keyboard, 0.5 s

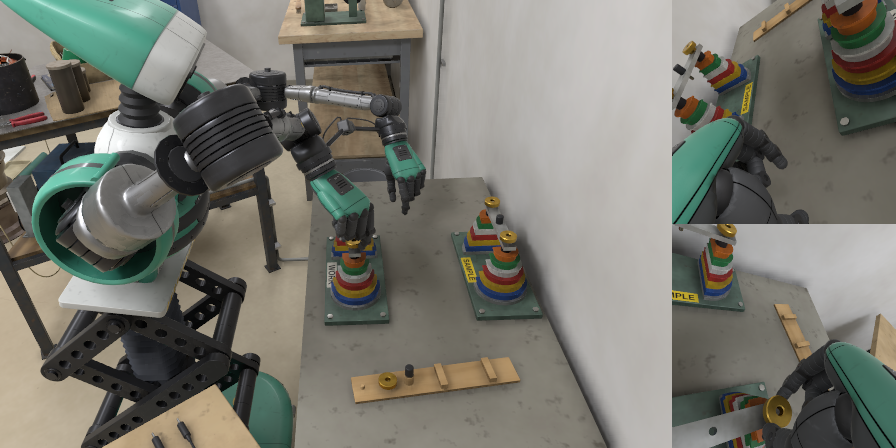R 5 570 790, 0 100 0, 75 0 -67, 13, tips 16 27 124, 16 65 125, 7 45 63, -10 43 56, -22 42 50. L 113 657 1050, -1 100 -1, -36 1 93, 28, tips 15 -17 124, 15 -77 126, 6 -43 74, -10 -40 66, -22 -39 59. Base. Camera 1531, -3 56 83, 100 5 0

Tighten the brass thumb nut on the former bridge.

R> q2 z3 thumb -2 -24 7 index -3 24 8
